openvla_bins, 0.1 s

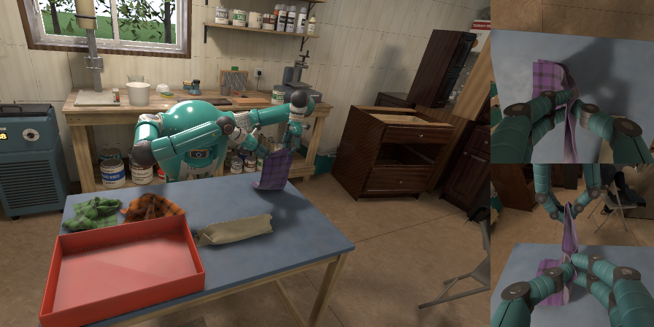R 89 -37 1125, 69 43 58, 44 38 -81, 0, tips 0 -6 143, 12 7 144, -12 5 146. L 195 -46 1180, -11 92 37, 42 39 -82, 0, tips 0 5 142, 12 -7 145, -12 -9 145. Base. Camera 689, 11 -88 -46

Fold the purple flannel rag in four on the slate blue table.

130 134 125 130 128 128 0 128 128 128 128 128 128 128 128 128 130 135 125 130 128 129 0 128 128 128 128 128 128 128 128 128 128 128 128
